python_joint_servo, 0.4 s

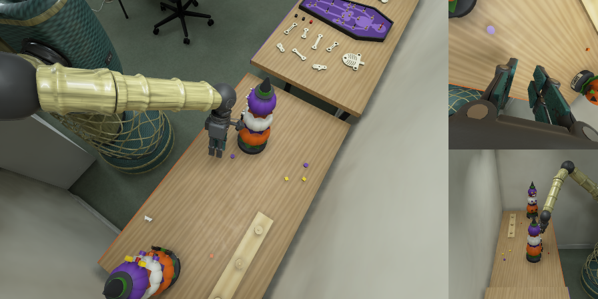R joints 138 30 26 105 113 70 54, 727 -329 164, -4 -36 -93, -15 -92 36, 31. Torso joints 501. Base. Camera 809 -649 947, -7 38 -92, 99 15 -1
arm.servo_j([2.404, 0.521, 0.448, 1.828, 1.973, 1.215, 0.951])
arm.gripper.move(0.031)
torso.move(0.501)
base.move(0.000, 0.000, 0.000)

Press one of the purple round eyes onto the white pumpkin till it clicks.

arm.servo_j([2.249, 0.609, 0.536, 1.584, 2.329, 1.327, 0.934])
